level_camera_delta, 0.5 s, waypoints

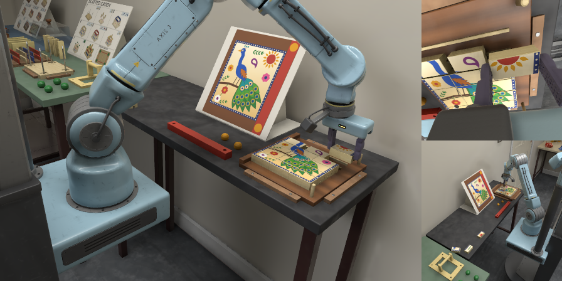R 313 375 756, 11 99 9, 68 -1 -73, 55. Base. Camera 443, 2 45 90, 100 -4 0

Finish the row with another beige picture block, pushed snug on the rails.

R504506498500500500491 B500501500
